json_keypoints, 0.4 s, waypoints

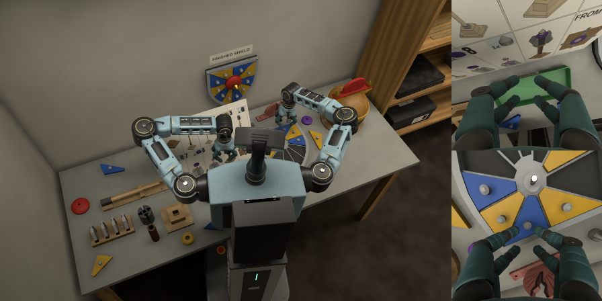R 547 -240 63, 0 0 -100, 14 99 0, 21, tips 19 -19 131, 19 19 131, -19 18 131, -19 -19 131. L 333 79 136, -1 0 -100, 4 -100 0, 22, tips 19 19 131, 19 -19 131, -19 -19 131, -19 19 131. Base. Camera -562 154 1515, 56 -5 -83, -10 -100 0
{"right": {"points": [547.6, -240.1, 182.7, 544.6, -260.3, 62.7, 550.4, -219.8, 62.7], "thumb": [18.6, -18.5, 130.7], "index": [18.6, 18.7, 130.7], "middle": [-18.6, 18.5, 131.1], "ring": [-18.6, -18.7, 130.9]}, "left": {"points": [334.0, 78.7, 255.8, 334.2, 57.9, 135.7, 332.6, 99.7, 135.8], "thumb": [18.6, 19.0, 130.9], "index": [18.6, -19.0, 131.0], "middle": [-18.6, -19.0, 130.7], "ring": [-18.6, 18.8, 130.6]}, "base": [0.0, 0.0, 0.000]}

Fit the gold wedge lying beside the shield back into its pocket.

{"right": {"points": [520.9, -285.1, 240.3, 502.5, -294.8, 120.3, 538.9, -275.6, 120.2], "thumb": [18.5, -18.8, 130.7], "index": [18.6, 18.0, 130.6], "middle": [-18.6, 18.8, 131.2], "ring": [-18.6, -19.1, 131.1]}, "left": {"points": [333.9, 78.5, 255.8, 334.1, 57.8, 135.7, 332.6, 99.6, 135.8], "thumb": [18.6, 18.4, 131.0], "index": [18.6, -18.3, 131.0], "middle": [-18.6, -18.2, 130.6], "ring": [-18.6, 18.0, 130.5]}, "base": [0.0, -0.1, 0.000]}
